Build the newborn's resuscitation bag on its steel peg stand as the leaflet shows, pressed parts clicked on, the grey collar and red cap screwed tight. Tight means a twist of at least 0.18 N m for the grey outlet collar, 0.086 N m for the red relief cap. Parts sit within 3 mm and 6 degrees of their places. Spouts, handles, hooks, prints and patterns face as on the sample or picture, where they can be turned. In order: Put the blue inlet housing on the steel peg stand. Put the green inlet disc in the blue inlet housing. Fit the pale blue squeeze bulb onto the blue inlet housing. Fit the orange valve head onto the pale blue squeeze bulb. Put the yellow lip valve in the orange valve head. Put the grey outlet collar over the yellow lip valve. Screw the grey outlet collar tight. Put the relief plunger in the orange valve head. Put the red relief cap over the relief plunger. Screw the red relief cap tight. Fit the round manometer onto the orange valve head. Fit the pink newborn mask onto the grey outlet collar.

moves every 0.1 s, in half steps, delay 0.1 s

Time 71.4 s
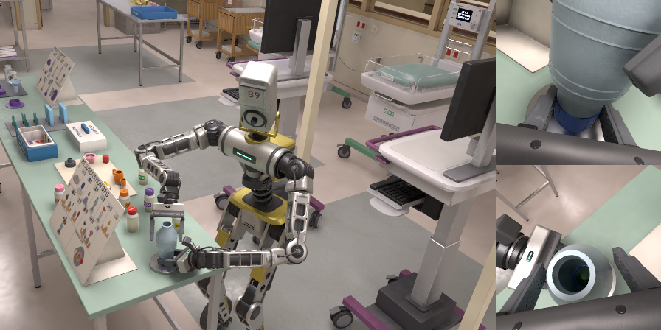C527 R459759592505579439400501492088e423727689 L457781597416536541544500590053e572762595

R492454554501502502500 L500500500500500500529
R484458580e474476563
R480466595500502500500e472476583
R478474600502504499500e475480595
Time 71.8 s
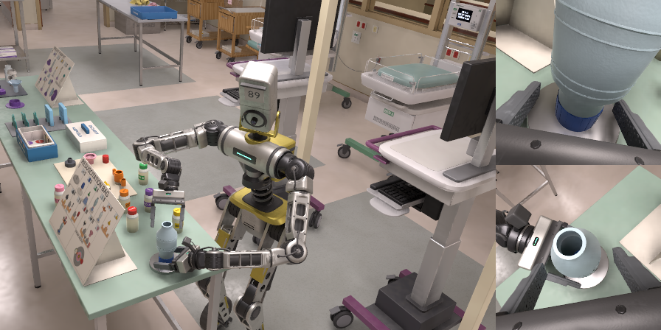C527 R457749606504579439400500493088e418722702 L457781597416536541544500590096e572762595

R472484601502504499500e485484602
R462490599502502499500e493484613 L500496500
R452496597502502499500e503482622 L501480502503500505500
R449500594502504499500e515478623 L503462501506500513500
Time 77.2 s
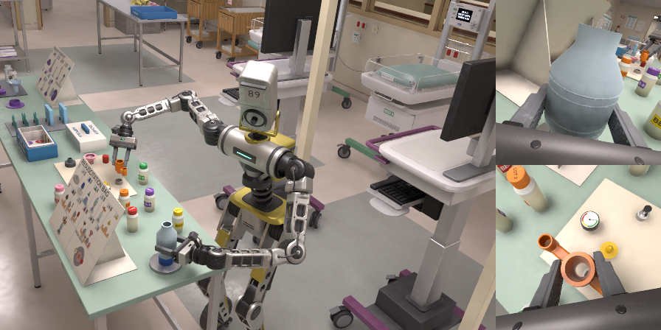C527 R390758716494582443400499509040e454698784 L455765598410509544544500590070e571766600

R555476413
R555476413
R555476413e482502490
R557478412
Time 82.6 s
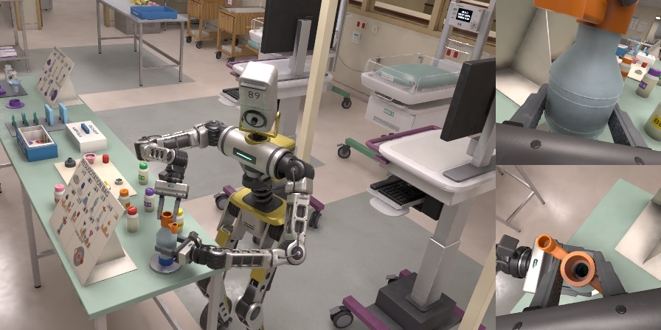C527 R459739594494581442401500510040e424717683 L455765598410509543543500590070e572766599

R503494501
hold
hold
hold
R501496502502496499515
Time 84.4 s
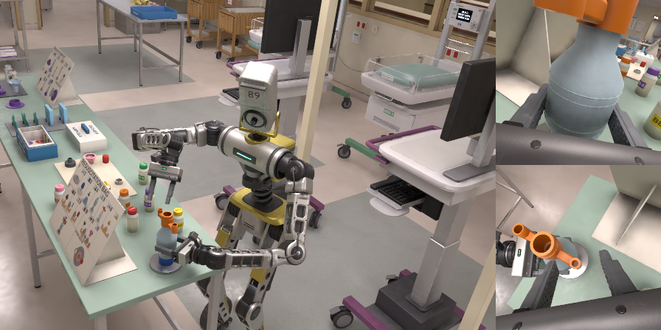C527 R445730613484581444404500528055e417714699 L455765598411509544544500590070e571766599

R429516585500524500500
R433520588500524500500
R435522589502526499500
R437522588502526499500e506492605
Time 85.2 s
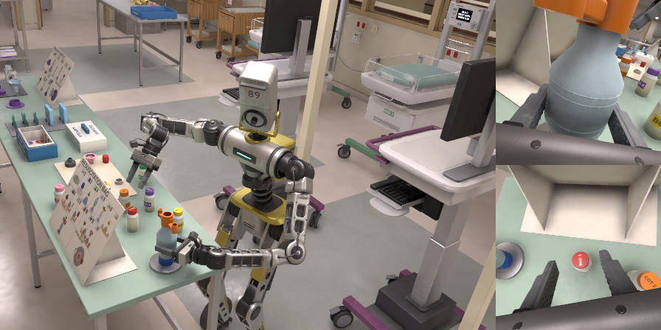C527 R416740652464581454421500562055e420713746 L455765598411509544544500590070e571766600

R442528590500526500500
R444530589502524499500
R444534589502524499500
R444536589500526500500
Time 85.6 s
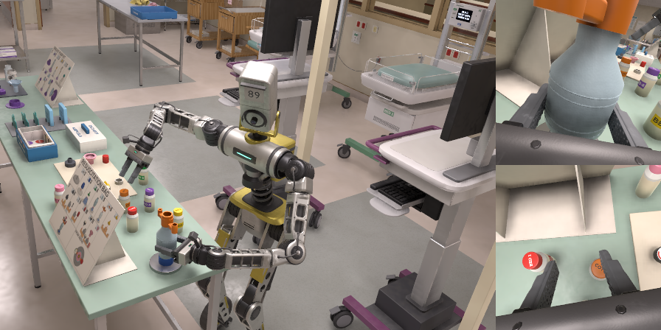C527 R403747672456582462435500576055e431706765 L455765598411509544544500590070e571766600

R444538589500526500500
R446540589501524502500e548470542
R446542589501524502500e543476535
R448542588500526500500e534482526
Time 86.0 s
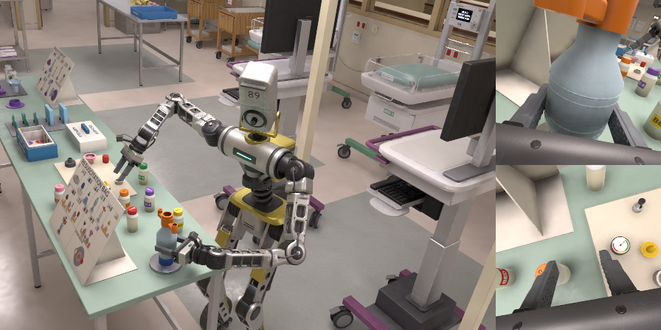C527 R391756692449581471450500587055e442699775 L455765598411509544544500590070e571766599

R448544588500526500500
R452548586500526500500
R454548583500524500500
R462540566500518500500
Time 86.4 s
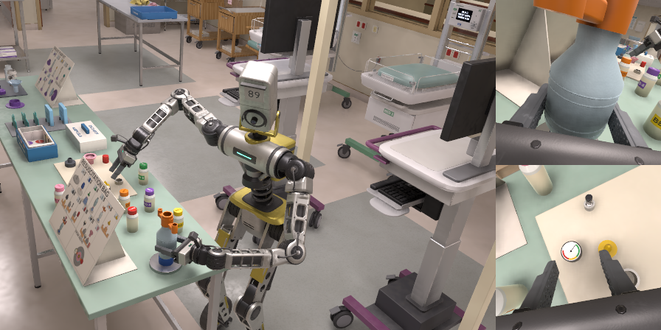C527 R379767713445581482470500595055e446696778 L455765598410509544544500590070e571766600

R473528547501514502500
R486514526
R495504509500502500500
R500500500
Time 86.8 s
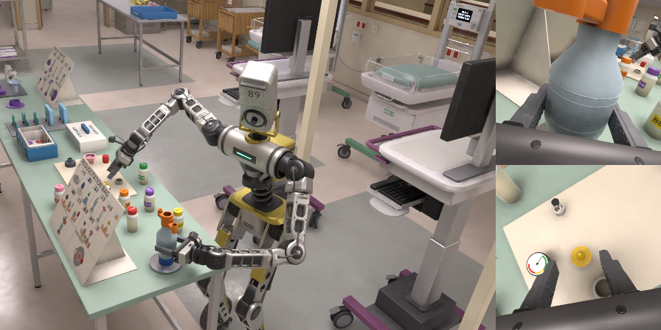C527 R376770718443581485474500597055e447696778 L455765598411509544544500590070e571766600

hold
hold
hold
R500500500500500500476
hold
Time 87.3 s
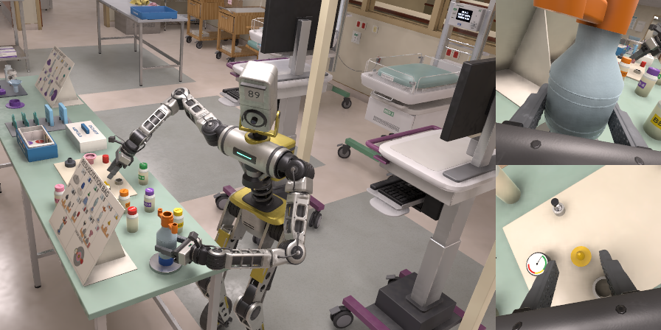C527 R376770717444581485474500597031e447696778 L455765598411509544544500590070e571766600

R500500500
hold
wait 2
R492518497
R484536494
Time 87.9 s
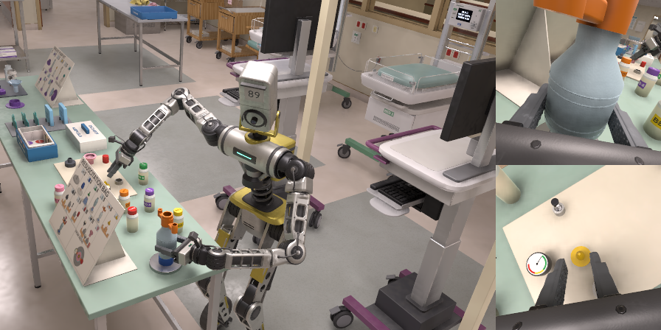C527 R376772717443581485474500597031e446697778 L455765598410509544544500590070e571766600

R480544494
R480542494
R485534496
R489524496
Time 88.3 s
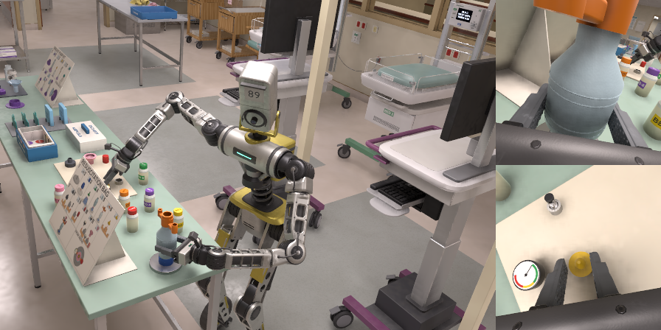C527 R371781716444581485474500597031e440700774 L455765598411509544544500590070e571766600

R493514499
hold
hold
hold
R500498500500500500469
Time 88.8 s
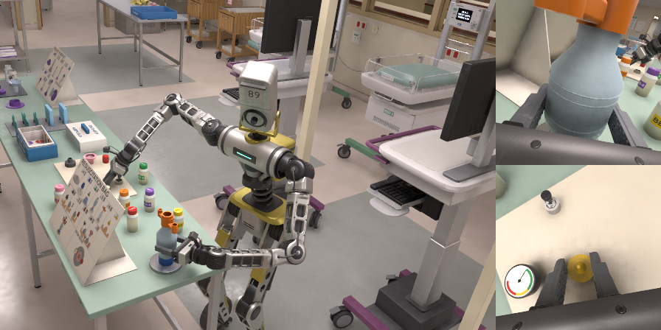C527 R371782716444581485474500597031e439701773 L455765598411509544544500590070e571766600

hold
hold
hold
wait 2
R500478500
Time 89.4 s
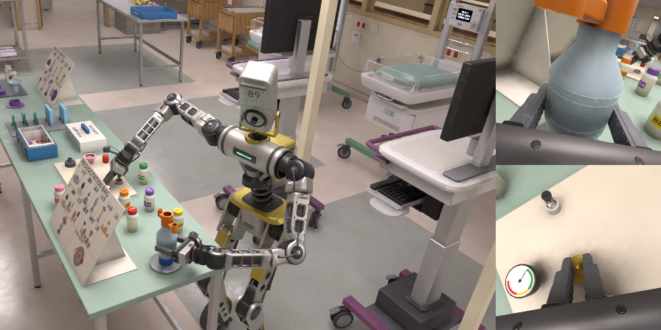C527 R371782716444581485474500597013e440701773 L455765598411509544544500590070e571766600

R503454497500496500500
R518438476500488500500
R534430454500480500500
R547432439500476500500
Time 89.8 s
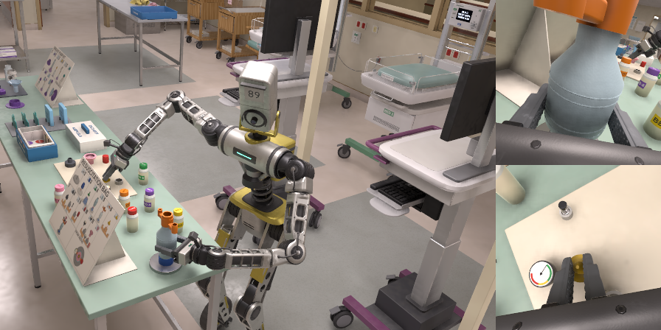C527 R374769710445581480466500594013e443698776 L455765598411509544544500590070e571766600

R553438434500476500500e506504504
R555444428500476500500
R556448426500476500500
R560452424500474500500
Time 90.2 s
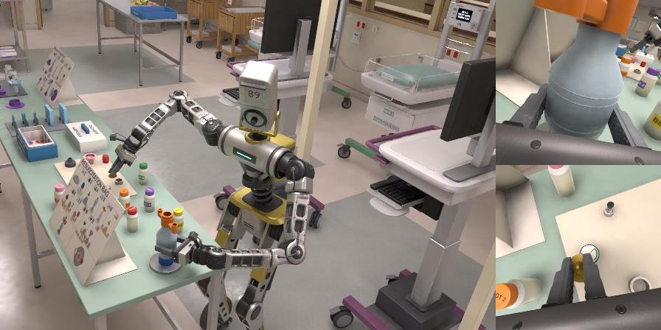C527 R387756695449581470449500586013e443699776 L455765598410509544544500590070e571766600

R562456423499474498500
R561460421499476498500
R563462421500476500500
R563464421500476500500
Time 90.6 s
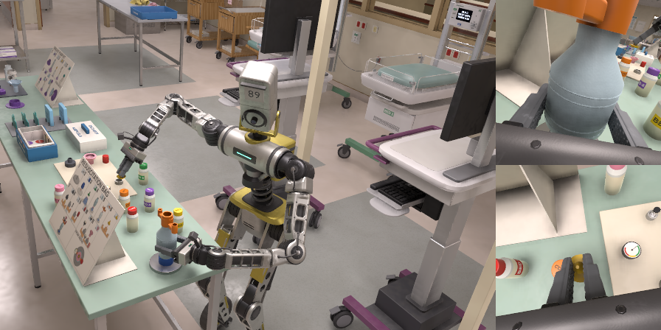C527 R401747678456581461434500575013e436703770 L455765598410509544544500590070e571766600

R563464421500476500500
R563466421500476500500
R564468420500476500500
R566468419500476500500
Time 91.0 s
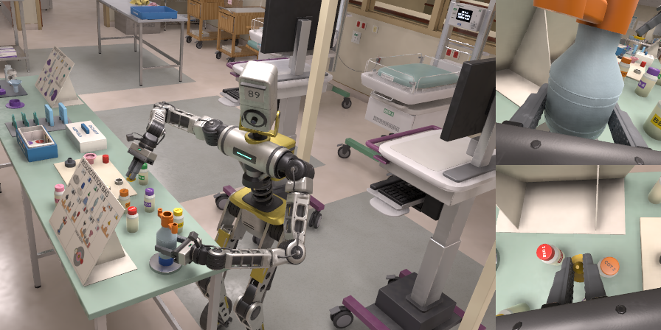C527 R415739660464581454421499561013e425710755 L455765598410509544544500590070e571766600

R564468420500476500500
R564470418499476498500e462512403
R565472417499476498500
R566474419500474500500
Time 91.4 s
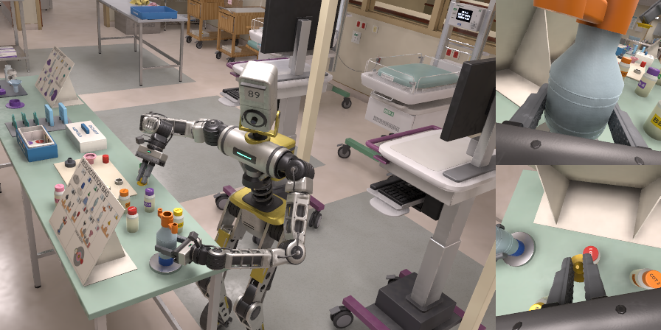C527 R432732640475581448410500543013e416713732 L455765598410509544544500590070e571766600

R566476419498474501500
R567478421498476501500
R569478420500476500500
R566480419500476500500
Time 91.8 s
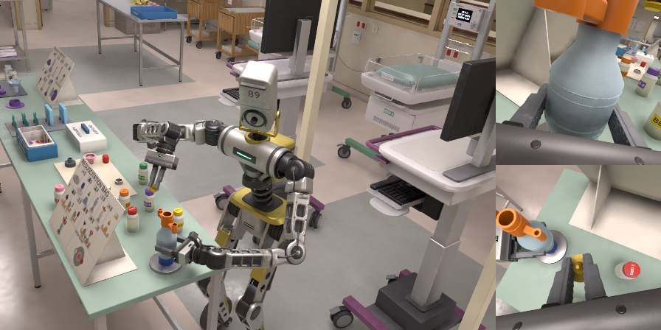C527 R445727625483581444404499528013e416713708 L455765598410509544544500590070e571766600

R565482422499476498500
R556484435497480499500
R543488450498484501500
R528494465500490500500
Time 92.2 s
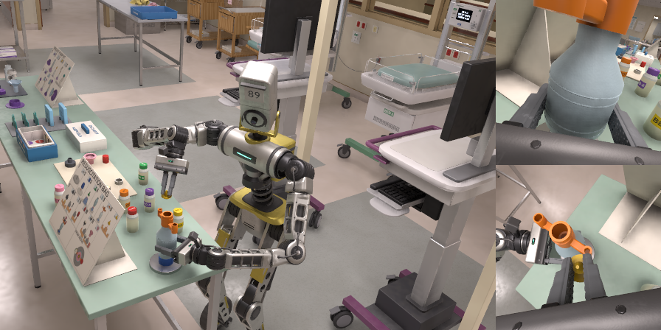C527 R457724610492581442401500513013e420711692 L455765598410509544544500590070e571766600

R517496479500494500500
R510496489
R506498493498498501500
hold
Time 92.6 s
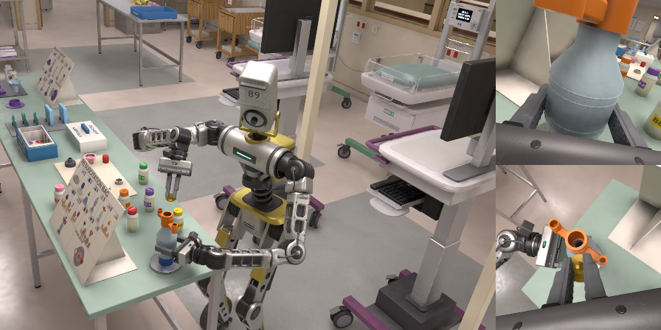C527 R460723606494581442400499509013e421710688 L455765598411509544544500590070e571766600

hold
R500500500
hold
R501500497
R499504483
R496508467
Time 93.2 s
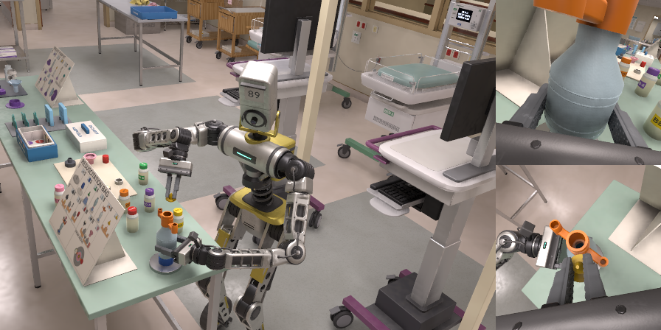C527 R460724606494581441400499509013e422711687 L455765598410509544544500590070e571766600

R495512452
R495516447
R497520460
R497522479
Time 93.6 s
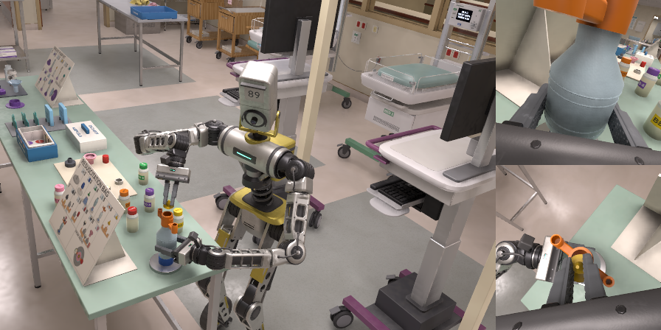C527 R459727596494581442400500509013e425712681 L455765598410509544544500590070e571766600

R499522494
R500520500
R500512500
R500508500502500499500
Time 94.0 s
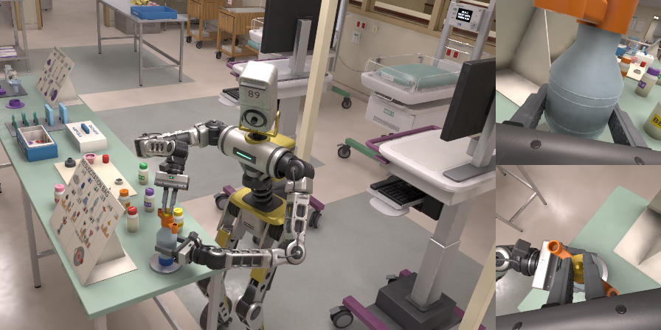C527 R459730594494580441400499509013e425714682 L455765598410509544544500590070e571766600

hold
hold
R498508501502500499517
hold
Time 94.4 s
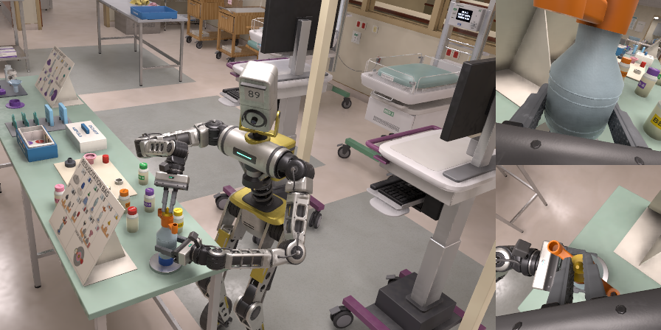C527 R459730594495580441400500509019e425714682 L455765598410509544544500590070e571766600

R500506500
hold
hold
hold
R501478511500502500534
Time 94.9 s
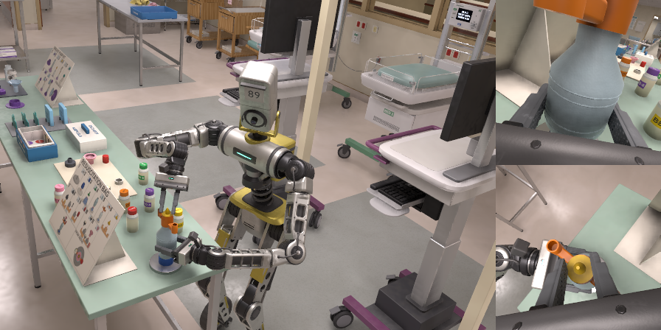C527 R459731594495581441400500509030e425714682 L455765598411509544544500590070e571766600

R496462526500504500500
R473470552500512500500
R450490574500522500500
R434506581498526501500
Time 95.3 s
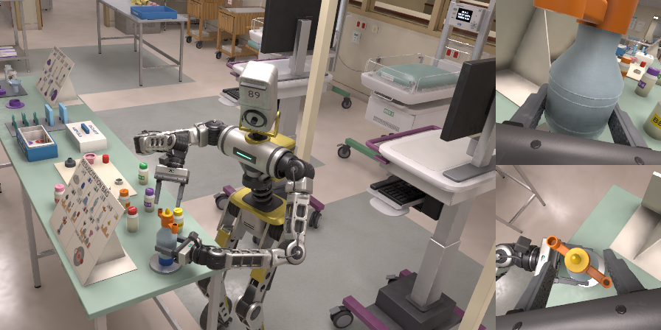C527 R455726602491581442401500516064e421712689 L455765598411509544544500590070e571766600

R429518581498526501500e471508590
R429522581500524500500e477506594
R429524581500524500500
R429526581500526500500
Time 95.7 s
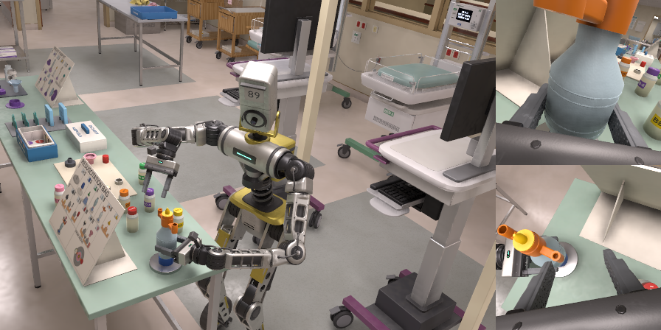C527 R438730623478580444407500537064e415714710 L455765598411509544544500590070e571766600

R429526581500526500500
R428524579500526500500
R427524582499526503500
R427524582499526503500
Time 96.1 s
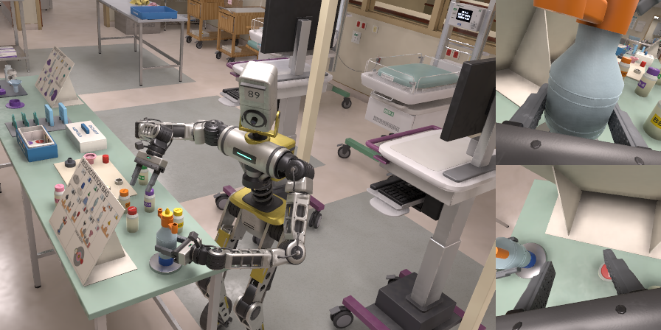C527 R424735638468580448415500553064e417715733 L455765598411509544544500590070e571766600

R429524581500526500500
R429524581500526500500
R429524581498526501500
R430526583499526503500
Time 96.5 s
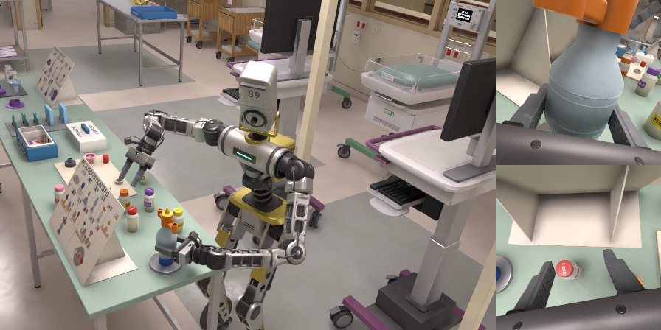C527 R406741659457579456429500571064e424712753 L455765598411509544544500590070e571766600

R430526583501526502500
R429524581500526500500
R429524581498524501500
R430526583499524503500
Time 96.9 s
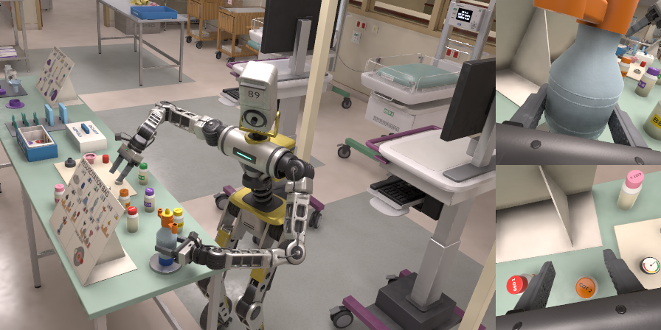C527 R390747677448578465444500583064e433705767 L455765598411509544544500590070e571766600

R431526585501526502500e530484532
R430526583500526500500
R430524583498526501500
R433526584501526502500
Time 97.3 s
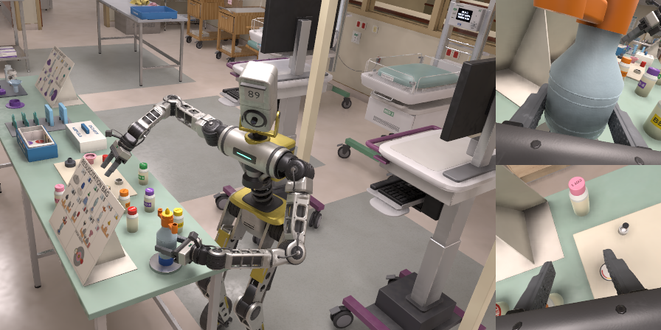C527 R376752693443578474459501591064e439701773 L455765598411509544544500590070e571766600

R433524584501526502500
R430526583501526502500
R430526583501526502500
R432526582499526503500
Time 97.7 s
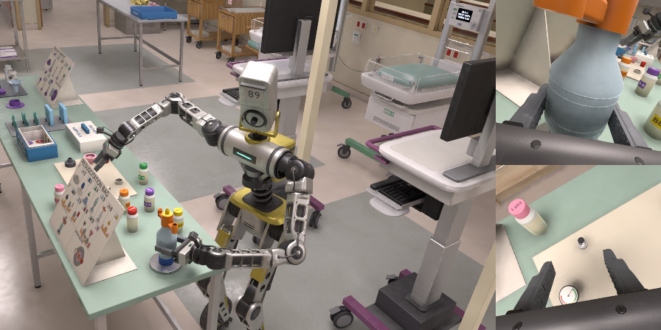C527 R360757711438577486478500598064e440700773 L455765598411509544544500590070e571766600

R433524584499526503500
R433524584501526502500
R434526581501526502500
R434526581501526502500
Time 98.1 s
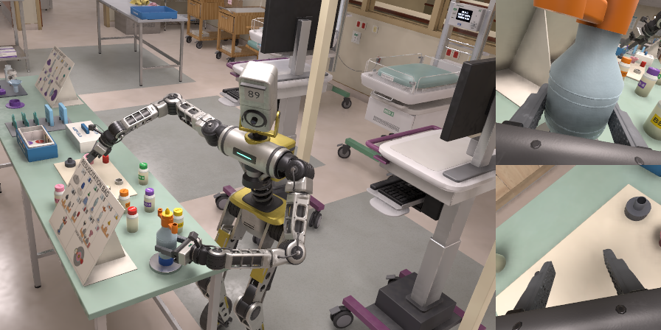C527 R345763730435576499498500600064e437702771 L455765598411509544544500590070e571766600

R433526584501526502500
R435526583501524502500
R437524578501524502500
R450520563501520502500
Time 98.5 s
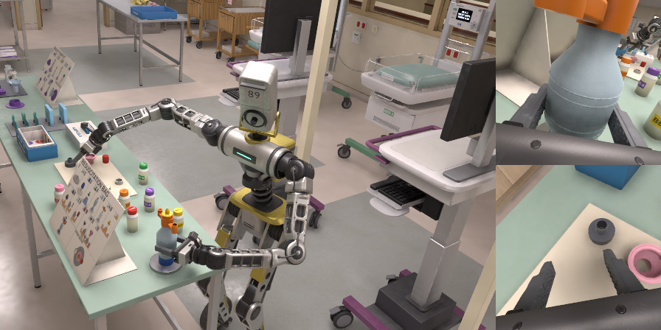C527 R330769749435575511517500599064e430709764 L455765598411509544544500590070e571766600

R463514544501514502500
R480506523
R494502505500502500500
hold
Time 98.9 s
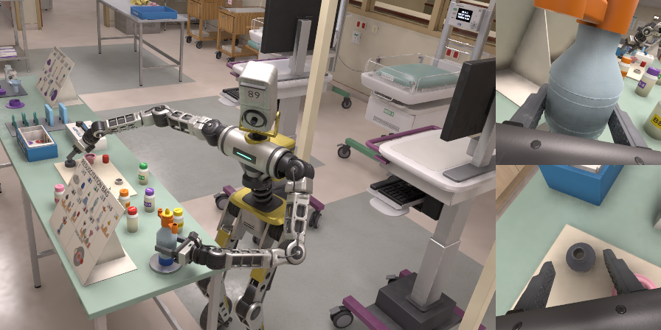C527 R323771757436575517526500597064e427712760 L455765598411509544544500590070e571766600

hold
hold
R492518502
R484536503
R480544505
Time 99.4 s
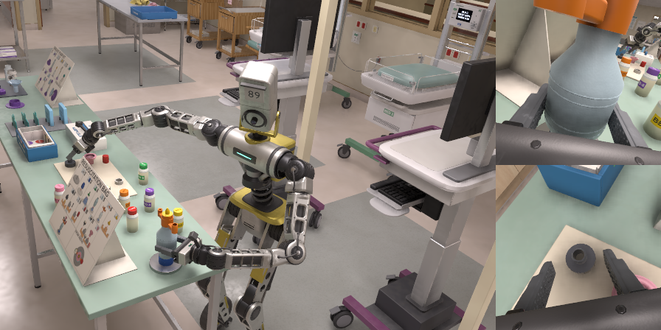C527 R322774757436575517526500597064e426715757 L455765598410509544544500590070e571766600

R478542506
R482534504
R488526503
R495512503
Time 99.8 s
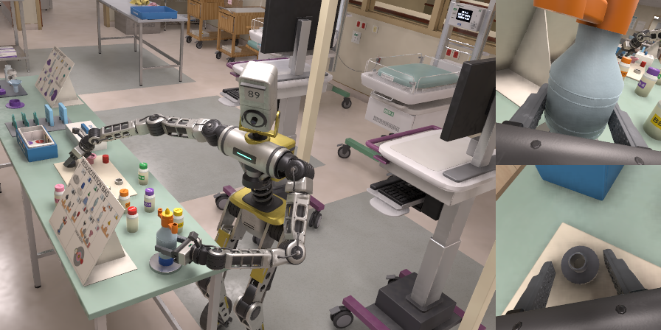C527 R318783758436575517526500597064e422722748 L455765598411509544544500590070e571766600

R498504501
hold
hold
R500500500500500500460
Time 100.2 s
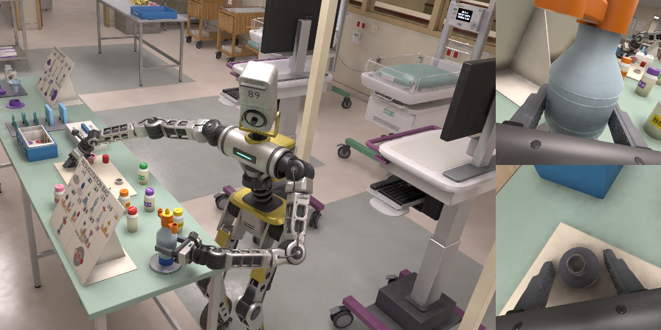C527 R318784758436575517526500597064e422722747 L455765598410509544544500590070e571766600

R500500500500500500460
R500500500500500500460
R500500500500500500490
R500500500500500500490
R500500500500500500490
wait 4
R500476500
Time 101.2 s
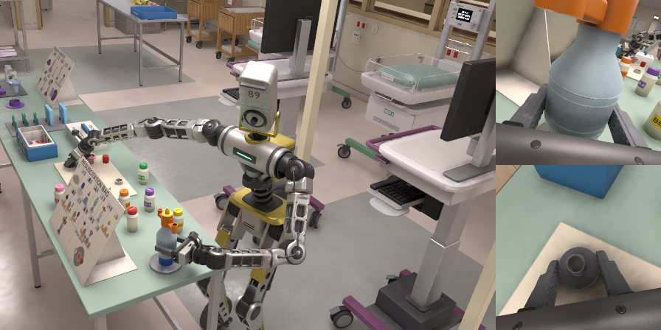C527 R318784758436575517526500597048e422722747 L455765598411509544544500590070e571766600

R503454497500496500500
R519450478500490500500
R536456455500484500500
R550462442500478500500
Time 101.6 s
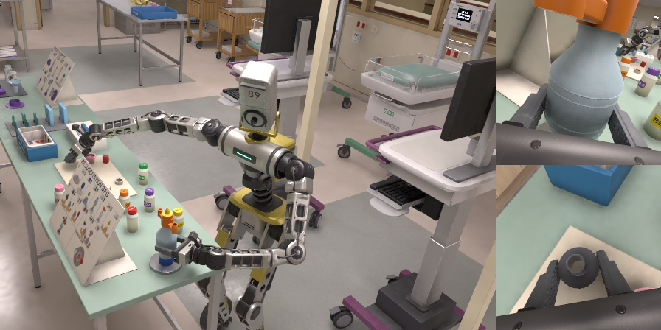C527 R322774753435575513519500598048e426714758 L455765598411509544544500590070e571766600

R560466430500476500500
R568470423500476500500
R571470419499474498500e532470540
R571472419499474498500
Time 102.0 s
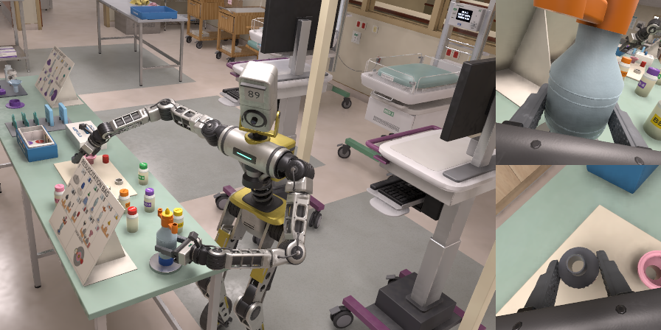C527 R336766737434575501501499600048e434705768 L455765598411509544544500590070e571766600

R568472418497474499500
R568474418499474498500
R571474419500474500500
R571472419500474500500
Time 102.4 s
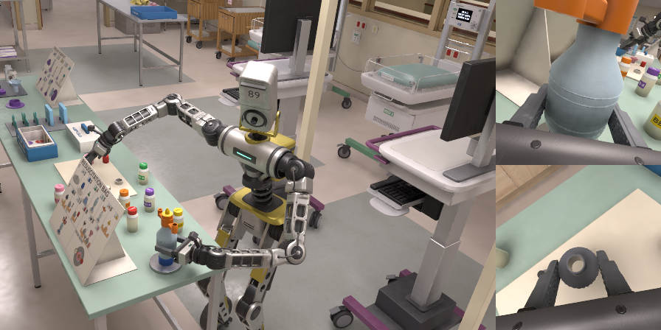C527 R352760719435575488481500598048e439701773 L455765598410509544544500590070e571766600

R569472420499474498500
R569472420499474498500
R571474419500474500500
R571474419500474500500
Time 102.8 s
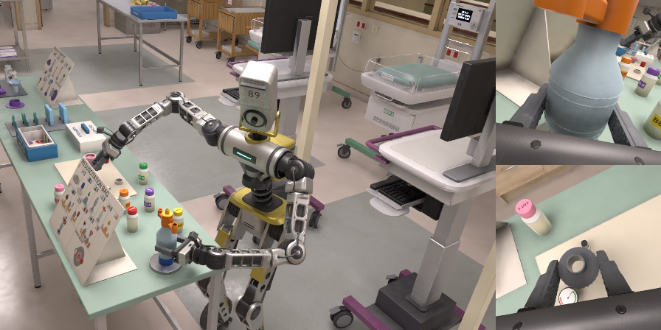C527 R368754702439575475462499593048e441699774 L455765598411509544544500590070e571766600

R571474419500474500500
R571474419499474498500
R569472420499476498500
R570472422500476500500
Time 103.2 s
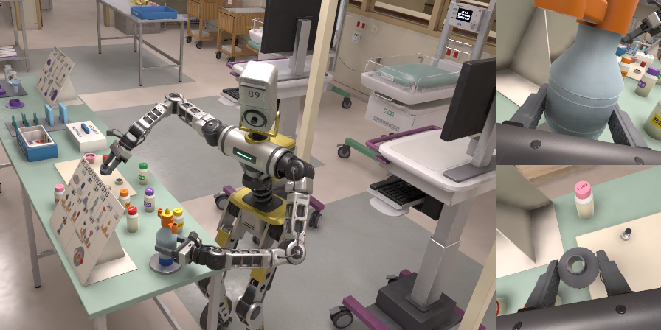C527 R384748684445575464445500584048e438701772 L455765598410509544544500590070e571766600

R572474421500474500500
R572474421500474500500
R572474421500474500500
R572474421497474499500
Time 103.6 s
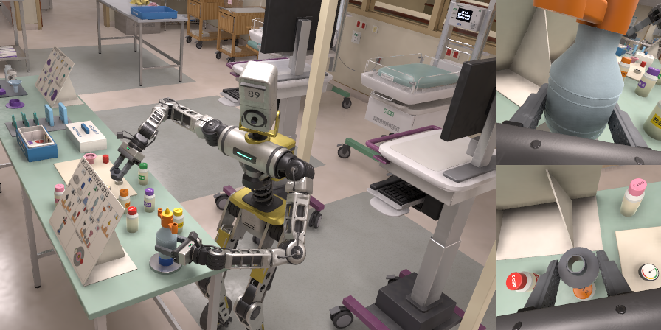C527 R400742667453575454430499571048e430707764 L455765598410509544544500590070e571766600

R572474421499476498500
R572472423500476500500e455524426
R574472422500474500500
R574474422500474500500
